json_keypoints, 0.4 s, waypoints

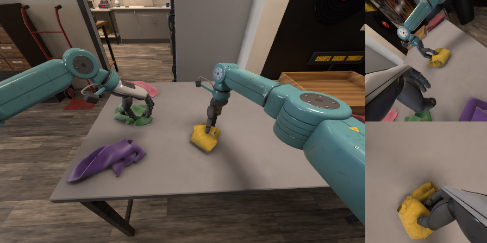R 581 -101 865, -73 29 -62, 58 -22 -79, 12, tips 15 32 125, 21 60 126, 4 59 125. L 572 147 953, 0 0 -100, -46 89 0, 26, tips 15 -26 124, 21 -67 125, 4 -67 125. Base. Head 0 43. Camera 188 0 1280, 73 0 -68, 0 -100 0
{"right": {"points": [668.4, -135.9, 939.5, 571.2, -97.9, 878.1, 589.9, -105.1, 852.6], "thumb": [15.4, 32.2, 124.8], "index": [21.2, 60.0, 125.7], "middle": [4.2, 59.2, 125.3]}, "left": {"points": [571.7, 146.9, 1072.9, 561.1, 167.5, 952.9, 582.2, 126.6, 952.8], "thumb": [15.0, -26.4, 123.9], "index": [21.3, -67.4, 125.3], "middle": [3.9, -67.5, 125.1]}, "base": [0.0, 0.0, 0.000], "head": [0.000, 0.749]}

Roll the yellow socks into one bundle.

{"right": {"points": [669.9, -136.0, 941.2, 571.7, -97.7, 881.4, 591.2, -105.4, 854.3], "thumb": [15.4, 31.2, 124.8], "index": [21.2, 62.0, 125.7], "middle": [4.2, 62.2, 125.3]}, "left": {"points": [571.7, 147.0, 1072.9, 561.2, 167.5, 952.9, 582.2, 126.6, 952.9], "thumb": [15.1, -27.0, 123.9], "index": [21.4, -67.6, 125.3], "middle": [3.9, -67.6, 125.1]}, "base": [0.1, 0.0, 0.000]}
